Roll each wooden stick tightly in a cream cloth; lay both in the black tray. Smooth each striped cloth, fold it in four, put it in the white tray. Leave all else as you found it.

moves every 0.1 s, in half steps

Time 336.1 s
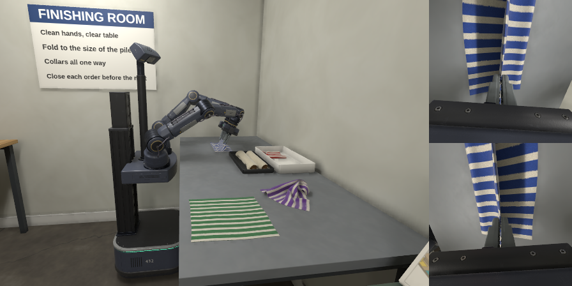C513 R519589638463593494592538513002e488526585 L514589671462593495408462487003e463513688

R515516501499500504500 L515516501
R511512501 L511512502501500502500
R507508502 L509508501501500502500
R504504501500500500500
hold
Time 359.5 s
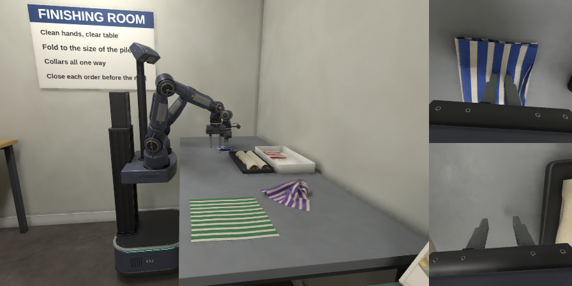C513 R503580577500600500599500514041e440493541 L523598635501600495518495402012e457504663

L499504503
L498502501
L498502501
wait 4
L499502498502500499506
L499502496502500499512
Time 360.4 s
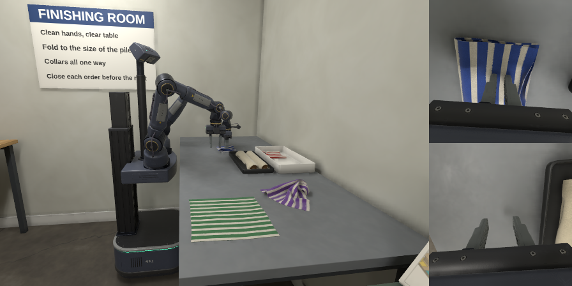C513 R503580577500600500599500514041e440493541 L523598635501600496518496402013e457505663

L500502494
L500502494503500501510
L498502494
L498502494500500500506
L497502492500500500500
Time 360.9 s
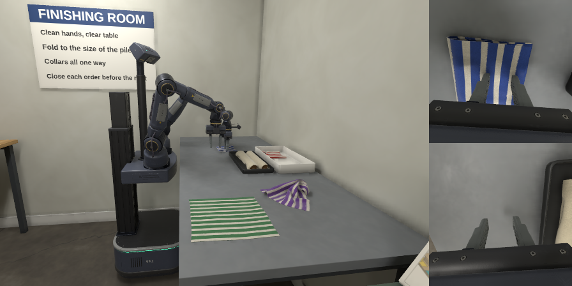C513 R503580577500600500599500514041e440493541 L524598633501600497519497402036e457505661

L499502492500500500506
L499502492
L497502492500500500506
L497502492
L500502494500500500506
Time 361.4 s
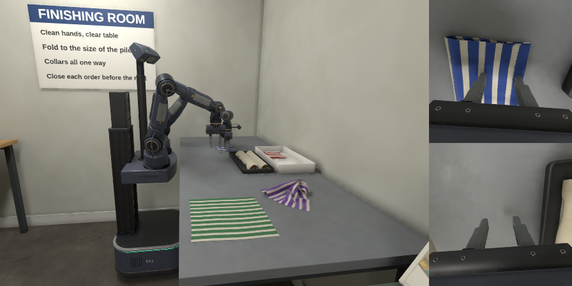C513 R503580577500600500599500514041e440493541 L524598631500600498519498402053e458506660

L500502494
L499502492502500499507
L499502492
L498502494500500500506
L498502494
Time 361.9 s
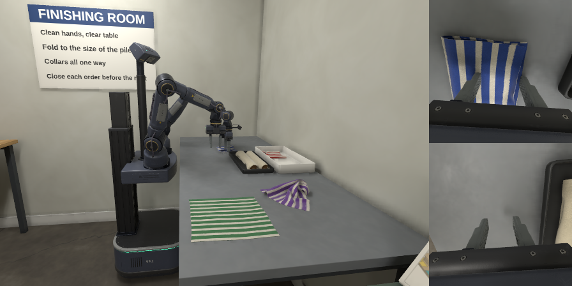C513 R503580577500600500599500514041e440493541 L524598630501600499519499402066e458506658

L497502492
hold
hold
hold
R499498503 L498490501500502500500
L499478503500504500500
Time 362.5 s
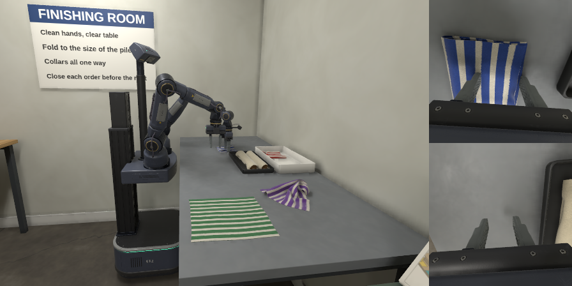C513 R503580577500600500599500514041e440493541 L524598629500600499518499402066e458506658

R499498504 L497468503500506500500
R498498507 L496466506502508499500
R499500511 L494466513502510499500
R501500515 L491470522500514500495
R502498525 L483472537500520500500
